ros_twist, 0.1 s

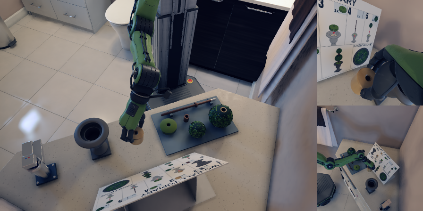R 606 -506 196, 0 -2 -100, 57 -82 2, 48, tips 14 14 124, 24 78 125, 6 77 125, -10 42 56. Base. Camera 976 -577 896, -52 23 -82, 39 92 1

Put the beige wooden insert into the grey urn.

twist: {linear: {x: -0.098, y: -0.222, z: 0.112}, angular: {x: -0.06, y: -0.03, z: -0.62}}
gripper: {position: 0.034}
thumb: {thumb_x: 0.000, thumb_y: 0.000, thumb_z: 0.000}
index: {index_x: 0.000, index_y: 0.000, index_z: 0.000}
middle: {middle_x: 0.000, middle_y: 0.000, middle_z: 0.000}
ring: {ring_x: 0.000, ring_y: 0.000, ring_z: 0.000}
cmd_vel: {linear: {x: 0.000, y: 0.000}, angular: {z: 0.00}}
